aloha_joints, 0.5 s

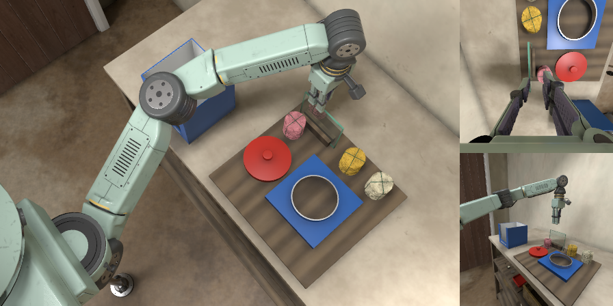R joints -26 109 81 57 79 107 56, 849 -39 1017, 0 0 -100, -100 0 0, 24. Torso joints 608. Base. Camera 377 -316 1972, 21 30 -93, 77 -63 -3
[-0.462, 1.903, 1.422, 0.992, 1.371, 1.870, 0.983, 0.20, 0.608, 0.000, 0.000, 0.000]

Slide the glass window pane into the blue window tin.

[-0.406, 1.845, 1.462, 0.951, 1.404, 1.811, 0.985, 0.27, 0.608, 0.000, 0.000, 0.000]
